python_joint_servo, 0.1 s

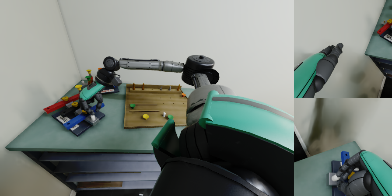R joints 123 73 -116 110 119 -56 -40, 465 -223 974, -1 0 -100, 38 93 0, 5, tips 14 36 124, 24 56 125, 6 58 125, -10 40 64, -22 39 58. L joints 121 51 -68 125 89 -105 71, 394 126 1190, 0 1 -100, -100 0 0, 29, tips 55 -104 74, 27 -143 97, 4 -154 102, -17 -143 101, -39 -121 88. Torso joints 237. Base. Head -55 31. Camera 113 -73 1304, 41 -70 -58, -81 -57 11
right.servo_j([2.143, 1.269, -2.024, 1.921, 2.085, -0.974, -0.701])
right.gripper.move(0.005)
right.move_thumb(0.014, 0.036, 0.124)
right.move_index(0.024, 0.056, 0.125)
right.move_middle(0.006, 0.058, 0.125)
right.move_ring(-0.010, 0.040, 0.064)
right.move_little(-0.022, 0.039, 0.058)
left.servo_j([2.104, 0.891, -1.182, 2.174, 1.549, -1.827, 1.247])
left.gripper.move(0.029)
left.move_thumb(0.055, -0.104, 0.074)
left.move_index(0.027, -0.143, 0.097)
left.move_middle(0.004, -0.154, 0.102)
left.move_ring(-0.017, -0.143, 0.101)
left.move_little(-0.039, -0.121, 0.088)
torso.move(0.237)
base.move(0.000, 0.000, 0.000)
head.move(-0.961, 0.550)

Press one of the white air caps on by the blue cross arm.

right.servo_j([2.189, 1.412, -1.986, 1.976, 2.077, -1.091, -0.711])
right.gripper.move(0.016)
right.move_thumb(0.014, 0.029, 0.124)
right.move_index(0.024, 0.065, 0.125)
right.move_middle(0.006, 0.064, 0.125)
right.move_little(-0.021, 0.039, 0.058)
left.servo_j([2.103, 0.889, -1.184, 2.172, 1.546, -1.826, 1.246])
left.move_index(0.027, -0.143, 0.098)
left.move_middle(0.004, -0.153, 0.103)
left.move_ring(-0.017, -0.145, 0.097)
left.move_little(-0.040, -0.123, 0.085)
